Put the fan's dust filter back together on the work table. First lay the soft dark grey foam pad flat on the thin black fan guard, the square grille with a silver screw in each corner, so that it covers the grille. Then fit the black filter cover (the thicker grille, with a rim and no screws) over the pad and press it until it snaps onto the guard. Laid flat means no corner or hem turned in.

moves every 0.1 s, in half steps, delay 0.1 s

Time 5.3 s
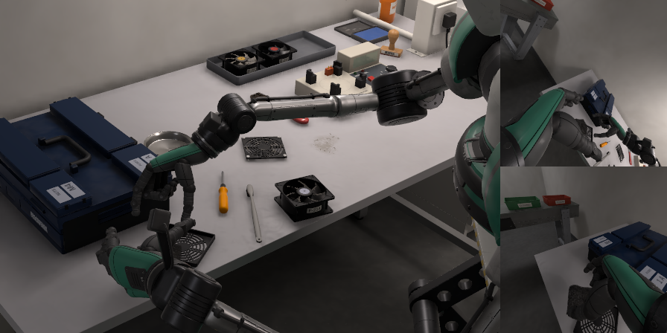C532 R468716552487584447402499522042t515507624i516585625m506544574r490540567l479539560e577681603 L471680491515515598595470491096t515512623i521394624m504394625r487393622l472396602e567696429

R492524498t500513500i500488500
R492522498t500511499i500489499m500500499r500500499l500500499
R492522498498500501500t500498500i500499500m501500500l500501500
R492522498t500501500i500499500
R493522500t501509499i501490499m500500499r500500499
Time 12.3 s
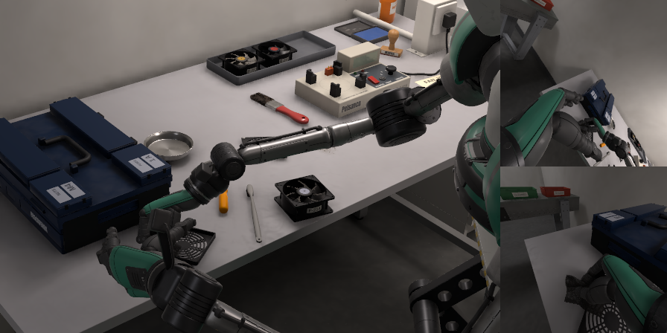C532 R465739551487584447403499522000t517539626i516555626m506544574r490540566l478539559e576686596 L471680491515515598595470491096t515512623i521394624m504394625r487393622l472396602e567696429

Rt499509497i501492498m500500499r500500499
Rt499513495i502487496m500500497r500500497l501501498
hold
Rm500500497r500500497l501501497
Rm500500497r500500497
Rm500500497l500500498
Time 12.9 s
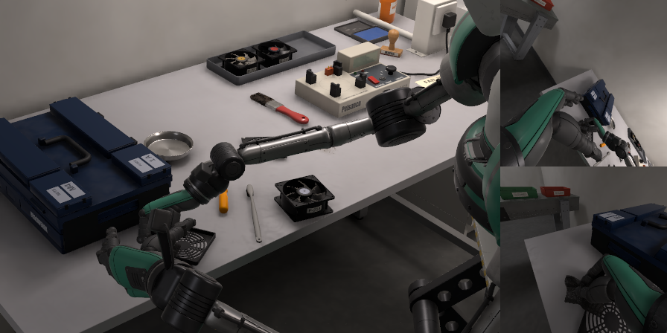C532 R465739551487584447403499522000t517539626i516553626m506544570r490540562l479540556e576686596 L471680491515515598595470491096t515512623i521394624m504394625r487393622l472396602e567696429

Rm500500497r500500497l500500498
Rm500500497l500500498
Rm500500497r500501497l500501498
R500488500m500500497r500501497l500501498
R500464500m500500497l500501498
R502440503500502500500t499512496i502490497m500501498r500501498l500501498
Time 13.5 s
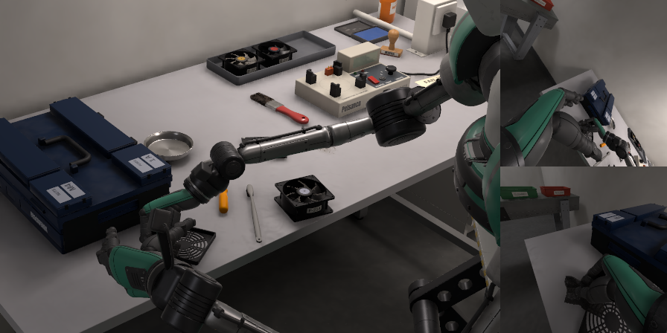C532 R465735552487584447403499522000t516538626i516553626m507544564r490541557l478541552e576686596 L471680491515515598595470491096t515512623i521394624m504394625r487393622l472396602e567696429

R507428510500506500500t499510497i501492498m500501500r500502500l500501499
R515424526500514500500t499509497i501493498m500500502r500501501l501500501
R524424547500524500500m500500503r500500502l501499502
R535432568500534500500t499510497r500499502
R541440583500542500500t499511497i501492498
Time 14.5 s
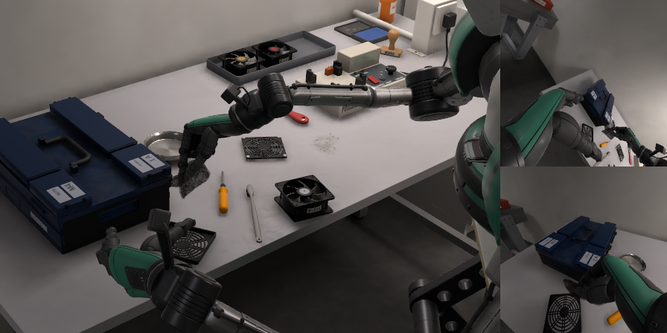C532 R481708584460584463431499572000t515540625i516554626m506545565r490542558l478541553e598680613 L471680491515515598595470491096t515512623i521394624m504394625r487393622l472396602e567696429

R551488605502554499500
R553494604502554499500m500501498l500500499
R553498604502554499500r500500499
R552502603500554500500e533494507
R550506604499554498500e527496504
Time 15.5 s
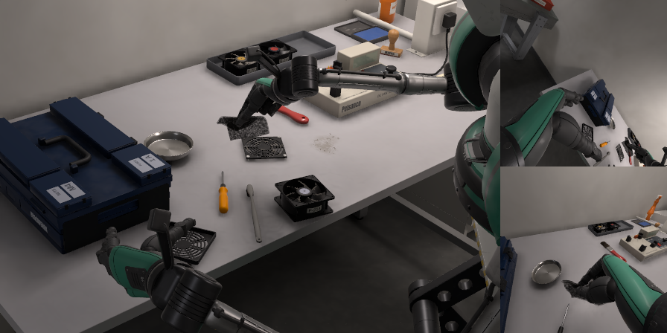C532 R507711640446584510516499599000t515540625i516554626m506545563r490543556l478541551e614678615 L471680491515515598595470491096t515512623i521394624m504394625r487393622l472396602e567696429

R546548594500540500500e508512490
R542548585499534498500e503512491
R533542572500528500500e498510494
R522528548502520499500
R511514524t501511496i502489496
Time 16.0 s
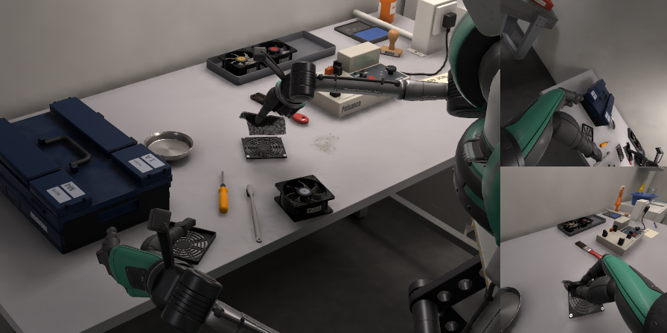C532 R515721657450584522539499592000t515540625i516554626m506545563r490543556l478541551e615680614 L471680491515515598595470491096t515512623i521394624m504394625r487393622l472396602e566696429

Rt501508497i502491497m500499502r500500501l501500501
Ri501492498m500499503r500499502l501499502
Rm500499504r500499503l501499503
R500502500t500508498
R499516503m500500502r500500502
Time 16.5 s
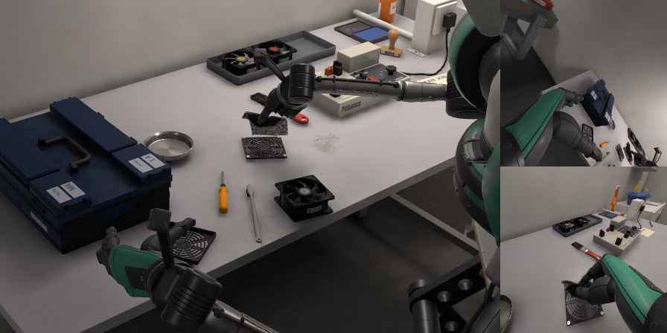C532 R516721658451584522539499592000t515539625i516554626m506544567r490542559l479540554e614680614 L471680491515515598595470491096t515512623i521394624m504394625r487393622l472396602e566696429

R499532506l500500501
R501534504498498501500
R501528504
R501524502
R500524500m500499501
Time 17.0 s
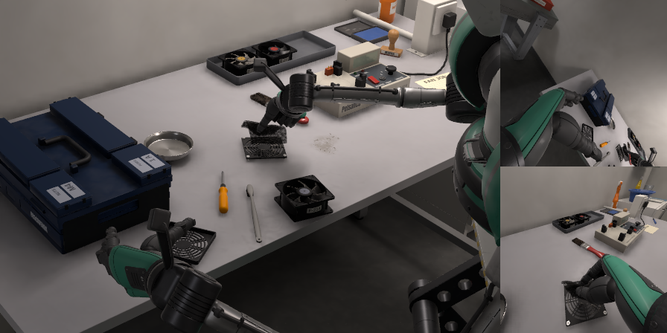C532 R516728659450584521538500592000t515539625i516554626m506544567r490542560l478540554e614682612 L471680491515515598595470491096t515512623i521394624m504394625r487393622l472396602e566696429

R502522499
R500522500
R500524500
R500522500
R502514499t500500499i500500499m500500501r500499502l501500501
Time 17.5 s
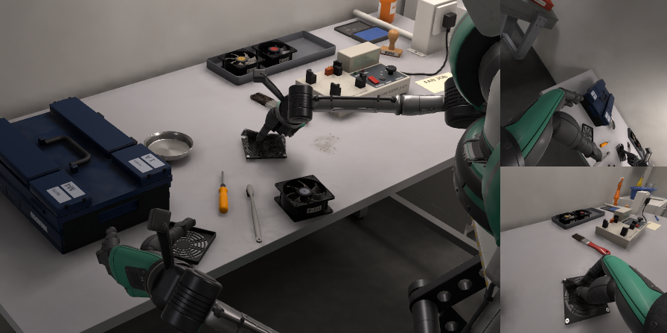C532 R516735659450584521538499592000t515539625i516554626m507543568r490542560l478540554e613684610 L471680491515515598595470491096t515512623i521394624m504394625r487393622l472396602e566696429

Rt500485500i499515501m500500504r500500502l500500502
Rt500474499i499526499m500500506r500501503l500500503
Rt500474499i499526499m500500502r500500503
Rm500500502
Rt500494499i500506499l500500501
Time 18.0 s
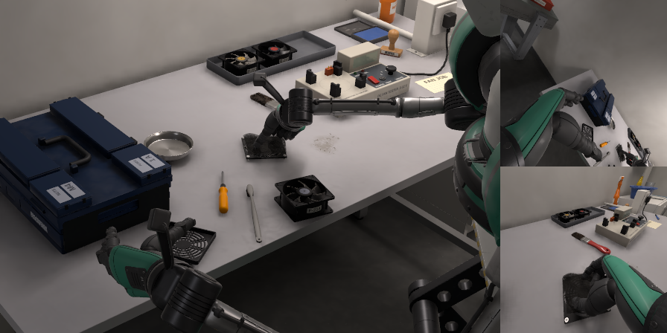C532 R516735659450584521538499592035t514512624i515582625m507543573r490541564l478540558e613684610 L471680491515515598595470491096t515512623i521394624m504394625r487393622l472396602e566696429

Ri500501500r500499501
Ri500499500r500499501
Rr500499501l500499501
Rr500500501
Rl501499501
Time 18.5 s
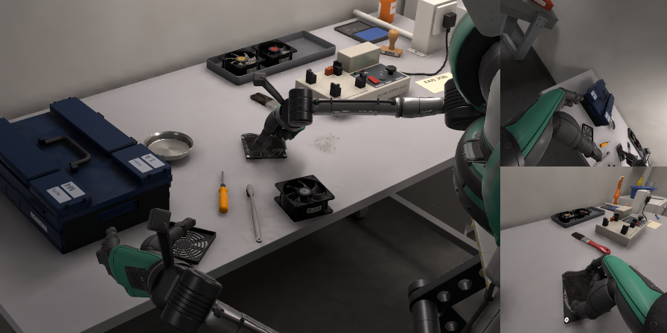C532 R516735659450584521538499592035t515512624i515581625m507543574r490541566l479539559e613684610 L471680491515515598595470491096t515512623i521394624m504394625r487393622l472396602e566696429

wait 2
R500488500e500492507
R500476500502498499500t500503500i500497500e502486511
R499474503500490493500t500505500i500495500e504480517
R501484504500480486500i500495500e506476520
R501492509497468478500t500504500i500495500
R499496510497460473500t500500501i500499500
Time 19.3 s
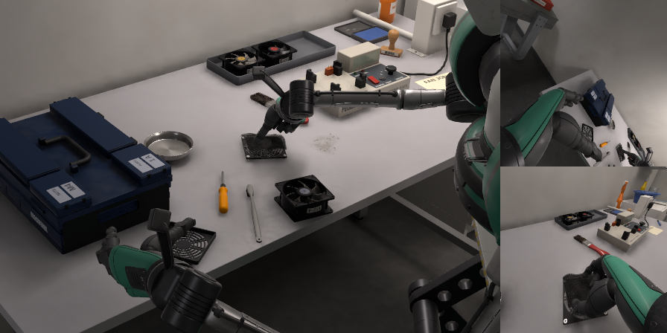C532 R516731659454587517530497595029t515516624i515577625m507543574r490541566l479539559e615679614 L471680491515515598595470491096t515512623i521394624m504394625r487393622l472396602e567696429

R501496512497458471500t501504500i501495499m500500499r500500499l500500499
R499498510497458471500t500501500i500499500m500500501r500499500l500500501
R501498509497458471500t500502500i500498500l500500501
R499498510497458471500t500506499i500494499m500500499r500500499l500500499
R500500507498462472500t500501500i500501500m500501500r500501500l501500500
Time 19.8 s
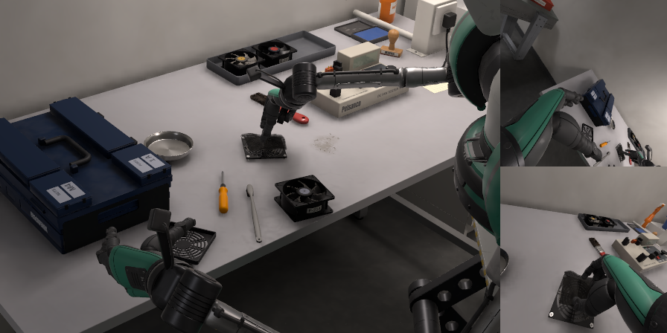C532 R516731661476597500489497599023t515520624i515572625m507543574r490540566l479539560e614670621 L471680491515515598595470491096t515512623i521394624m504394625r487393622l472396602e567696429

R500504507497468478500l501500500e488470518
R501512504498480487500m500500501r500500501l500500501
R499518503
R499516498
hold
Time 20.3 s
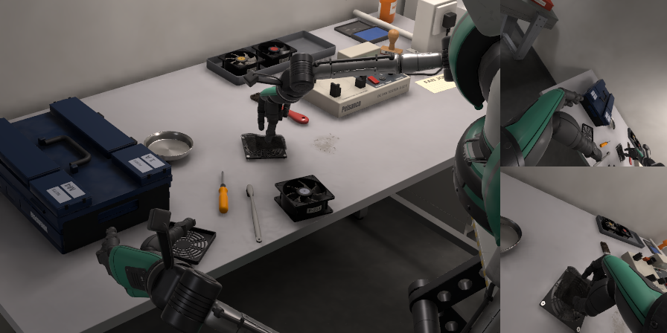C532 R517734662487599497474500597024t515520624i515574625m507544574r490540566l479539560e612667623 L471680491515515598595470491096t515512623i521394624m504394625r487393622l472396602e566696429

hold
hold
R502504499
R502510499
R503516501
R503516501499500503500
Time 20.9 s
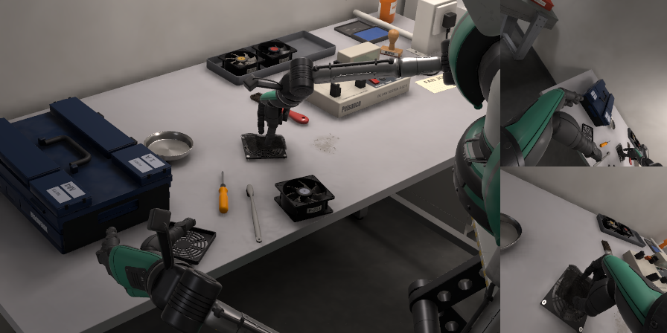C532 R517736662487599497474500597024t515520624i515574625m507543574r490540566l479539560e612668622 L471680491515515598595470491096t515512623i521394624m504394625r487393622l472396602e567696429

R503512501
R502508499
R501506497499502498500
R501504494499504498500
R502504492500506500500t500499500
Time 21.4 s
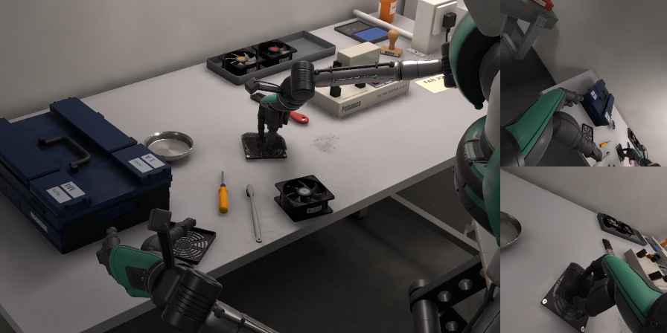C532 R517737661486599496475500597024t515520624i515575625m507543574r490540566l479539560e612669622 L471680491515515598595470491096t515512623i521394624m504394625r487393622l472396602e567696429

R502504492500506500500
R502504492500506500500i500499501
R502504492499506498500t500499501
R502504489499506498500
R502504489499506498500
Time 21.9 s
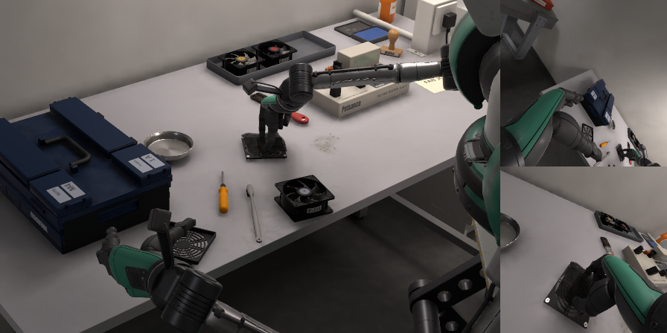C532 R517737659486599498481500598025t515519625i515575626m507543574r490540566l479539560e612670621 L471680491515515598595470491096t515512623i521394624m504394625r487393622l472396602e567696429

R502504489500506500500
R502504492500506500500
R502504492499506498500i500498499
R502504492499506498500i499498499
R502504492500506500500
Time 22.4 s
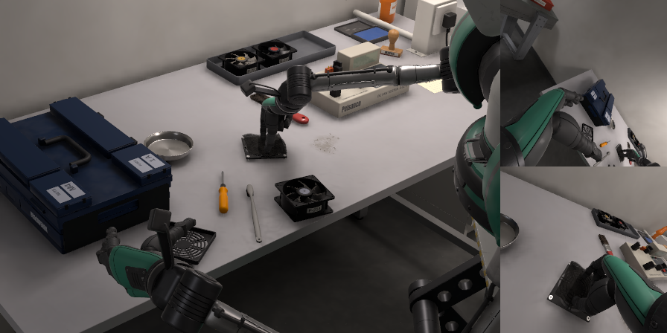C532 R517737657486599498485500599024t515519625i515573625m507543574r490540566l479539560e611671620 L471680491515515598595470491096t515512623i521394624m504394625r487393622l472396602e567696429

Rt499499499
hold
Ri500501500
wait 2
R501502497
R499502496
R498504494
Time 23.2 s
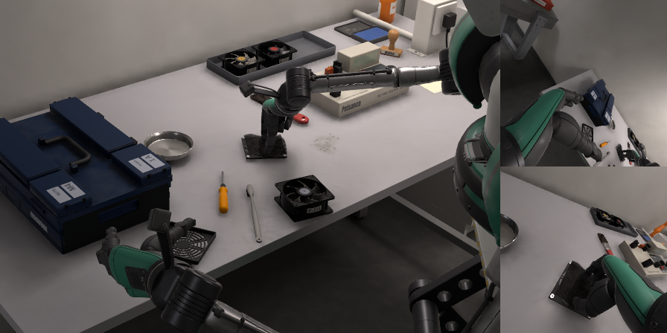C532 R517737657486599499487499599025t514519624i514574625m507543574r490540566l479539560e611672620 L471680491515515598595470491096t515512623i521394624m504394625r487393622l472396602e567696429

R498504494t501500501i501501500
R498502494500498500500
hold
R499504498
Ri500499500
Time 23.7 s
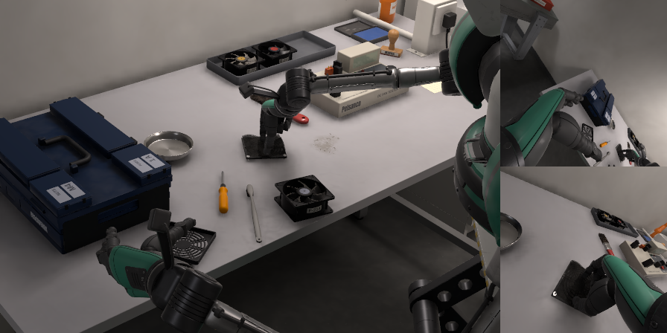C532 R517737656485599498486499599024t515520625i515575625m507543574r490540566l479539560e611672620 L471680491515515598595470491096t515512623i521394624m504394625r487393622l472396602e567696429

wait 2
R503504501499502498500
R504504499497502499500t500499500
R503504501497502499500
R503502501497502499500
Ri499500501
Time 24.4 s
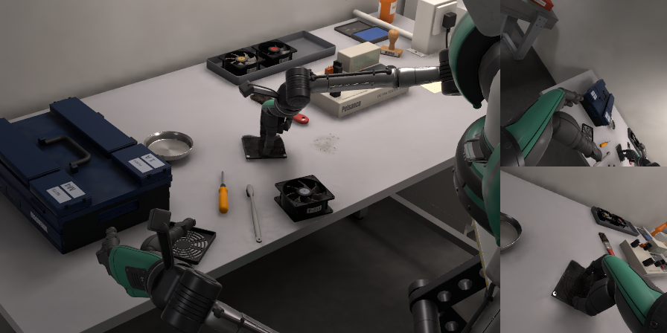C532 R517737656486599497487501599024t515519625i515574625m507543574r490540566l479539560e611672620 L471680491515515598595470491096t515512623i521394624m504394625r487393622l472396602e567696429

hold
hold
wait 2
R500498500
R502496499
R503492501i500500499
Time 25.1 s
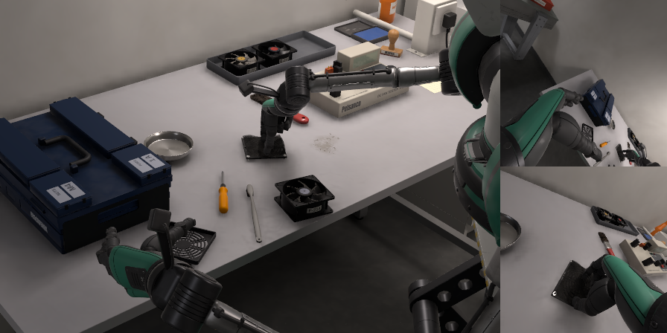C532 R517736655486599497487501599025t515519625i515574626m507543574r490540566l479539560e611672620 L471680491515515598595470491096t515512623i521394624m504394625r487393622l472396602e567696429

R503490501
R500488500
R499488498
hold
hold
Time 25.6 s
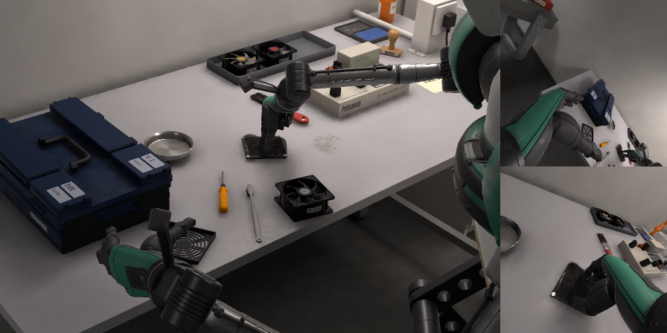C532 R517734655486599497487501599025t515519625i515574625m507543574r490540566l479539560e612671621 L471680491515515598595470491096t515512623i521394624m504394625r487393622l472396602e567696429

hold
R501488502500498500500t500497500i500503500
R501478502500494500500t500492500i500509500
R501480504500480500500
R502492506500466500500
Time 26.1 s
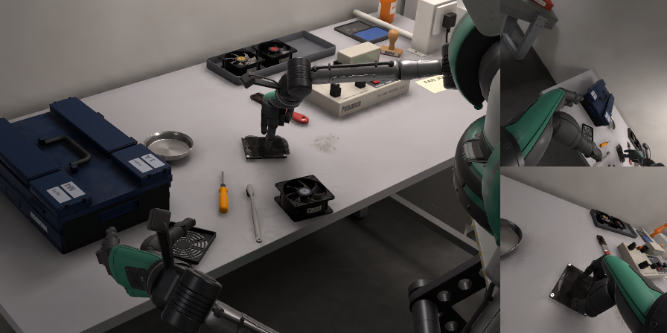C532 R517731656486599496479501598035t515512625i515582625m507543574r490540566l479539560e613668622 L471680491515515598595470491096t515512623i521394624m504394625r487393622l472396602e566696429

R501498509500454500500
R501500509500452500500
R501502509502456499500
R502506506501464502500
R501514504501478502500
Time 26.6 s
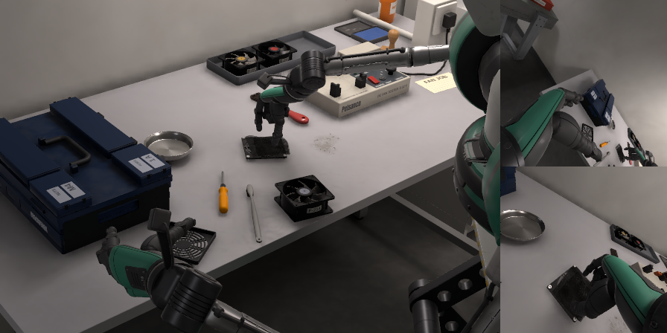C532 R518732658488599492445500584037t515511625i515583625m507543574r490540566l479539560e618661625 L471680491515515598595470491096t515512623i521394624m504394625r487393622l472396602e567696429

R501520502500492500500e498498501
R500514500
hold
hold
hold
R502504499
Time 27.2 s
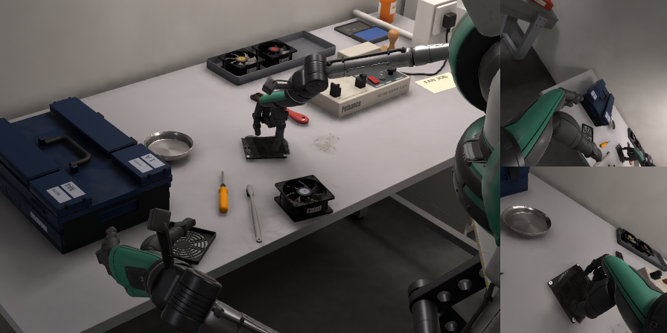C532 R518734658489599492444500583037t515511625i515583625m507543574r490540566l479539560e617661625 L471680491515515598595470491096t515512623i521394624m504394625r487393622l472396602e566696429

R502512499
R500516500
R499516498
R499510498
R502508499
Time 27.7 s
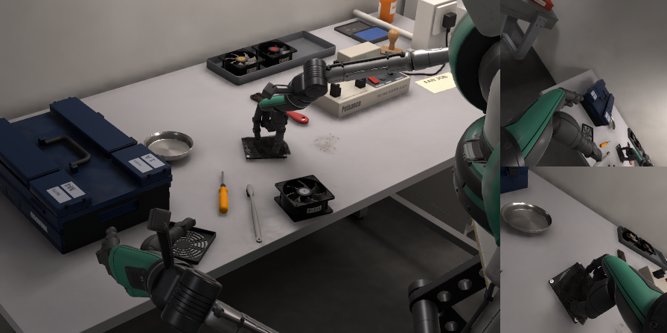C532 R518737658489599492444500583037t515511625i515583625m507543574r490540566l479539560e617663624 L471680491515515598595470491096t515512623i521394624m504394625r487393622l472396602e566696429

R502508499500502500500
R500506500500506500500
R497506499500510500500
R497504499500512500500i500499501
R498504501500512500500
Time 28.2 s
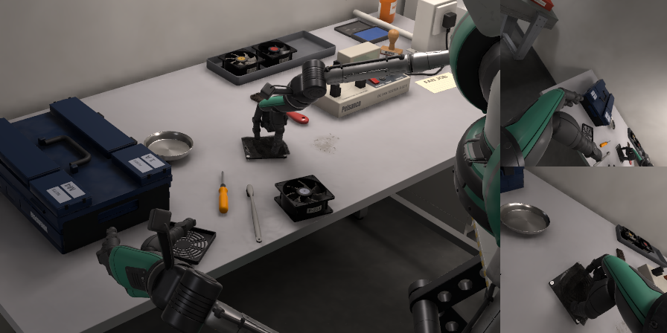C532 R517737658488599493449500586037t515511625i515583625m507543574r490540566l479539560e616665624 L471680491515515598595470491096t515512623i521394624m504394625r487393622l472396602e567696429

R498504501500510500500
R498504501500508500500
Ri500501500
hold
hold
R502504499499504498500t500500499
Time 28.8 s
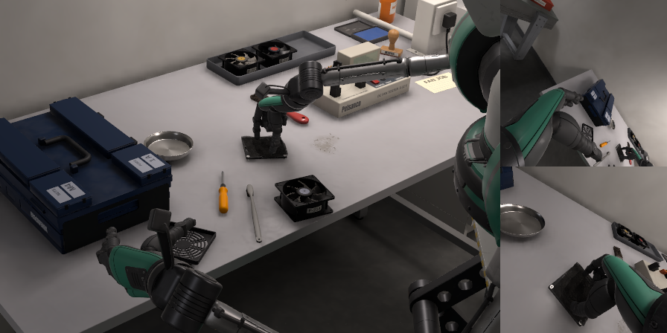C532 R517737658487599494454500589037t515510625i515582626m507543574r490540566l479539560e616666623 L471680491515515598595470491096t515512623i521394624m504394625r487393622l472396602e566696429

R501502497500510500500i500501499
R501502497500512500500
hold
R500502500t500501500
hold
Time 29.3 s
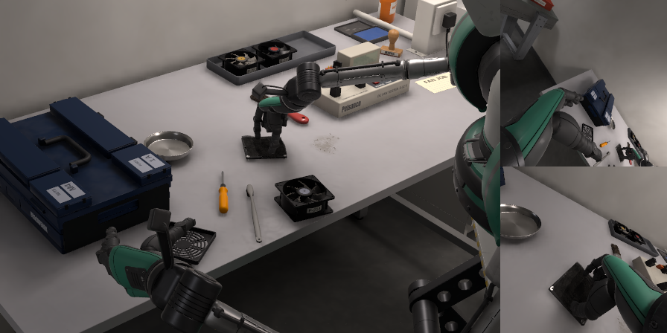C532 R517737658487599494459500591037t515511624i515583625m507543574r490540566l479539560e615668622 L471680491515515598595470491096t515512623i521394624m504394625r487393622l472396602e566696429

Rt500501501
Rt500500501
Ri500500501
R500500500
R500498500
R500496500
R500492500
R500488500t500503500i500498500
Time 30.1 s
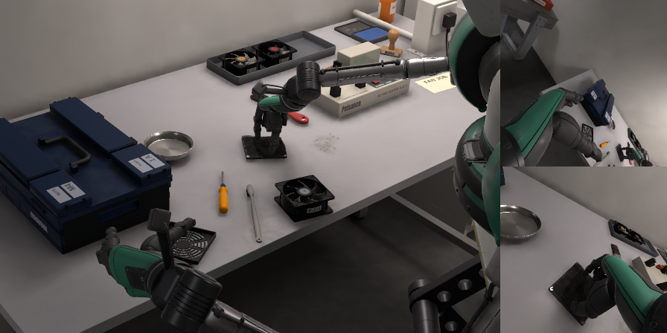C532 R517736658487599494459500591037t515511625i515583626m507543574r490540566l479539560e615667623 L471680491515515598595470491096t515512623i521394624m504394625r487393622l472396602e566696429

R500488500t500507499i500493499m500500497r500500497l500500498
R500488500t501509499i501492499l501500497
Rt500508499i500493499m500500497
Ri500496500m500500497r500500497l501500497
Rt499492501i499507501m500500503r500500502l500500502
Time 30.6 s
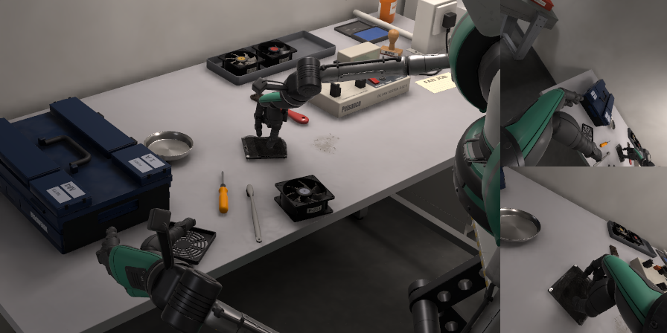C532 R517734658487599494459500591023t515521624i515574625m507543571r490540563l479539557e616666623 L471680491515515598595470491096t515512623i521394624m504394625r487393622l472396602e566696429

Rt500490501l500500502
hold
Rr499500502l500500501
Rl500500501
R502498499t500503500r500500501
R503496498500502500500t500508499i501496499m500500499r500500499l500500499
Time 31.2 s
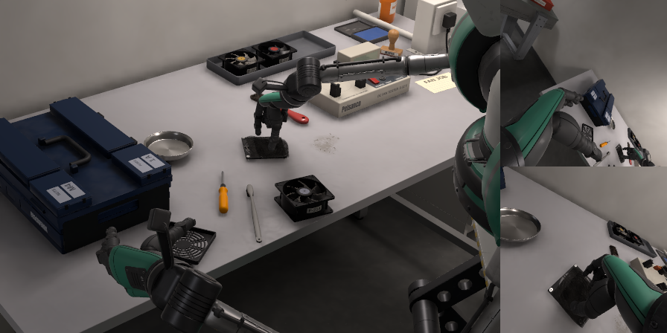C532 R517734658487599494459500591036t515512625i515582626m507543574r490540566l479539560e616666623 L471680491515515598595470491096t515512623i521394624m504394625r487393622l472396602e566696429

R503496498500504500500t500502500i501499500m499500500r500501500l501500500
R502500496502506499500t500502500i500498500l501500500
R502502496502508499500t500498500m500500501r500500501l500500501
Rt500499500
hold
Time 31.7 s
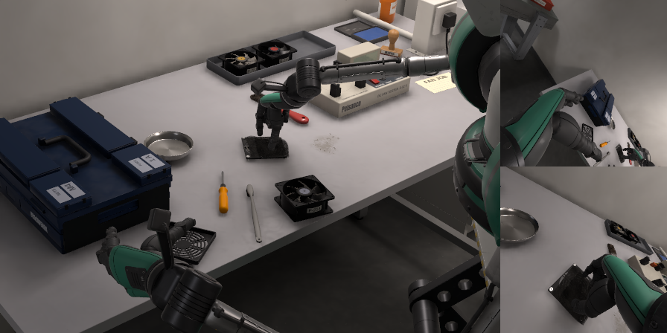C532 R517734657487599496463499593032t515514624i515580626m506543574r490540566l479539560e615667623 L471680491515515598595470491096t515512623i521394624m504394625r487393622l472396602e566696429

hold
R500504500498500501500t500498500i500502500
R500510500497500499500
R500516500497500499500
R500516500497500499500
R500514500
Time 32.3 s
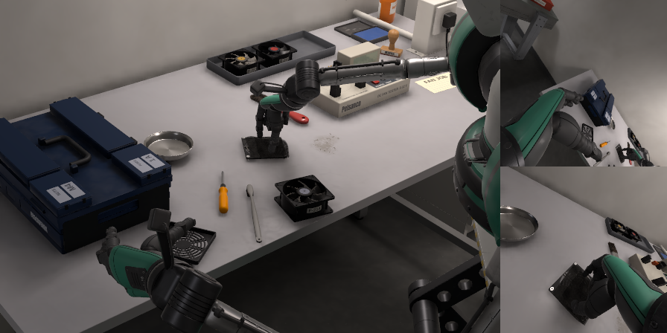C532 R517736657487599494463501593035t515513624i515581626m506543575r490540566l478539560e615668622 L471680491515515598595470491096t515512623i521394624m504394625r487393622l472396602e566696429

R500508500
R500508500
R499506503499504498500
R498506504499506498500
R497504507499508498500
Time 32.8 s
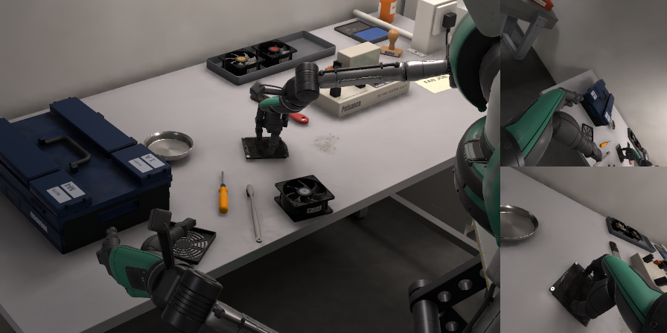C532 R517737657487599494465501593035t515512624i515581626m506543575r490540566l478539560e614669621 L471680491515515598595470491096t515512623i521394624m504394625r487393622l472396602e567696429

R499504506
R499504503498504501500i500502499
hold
hold
Ri500502500
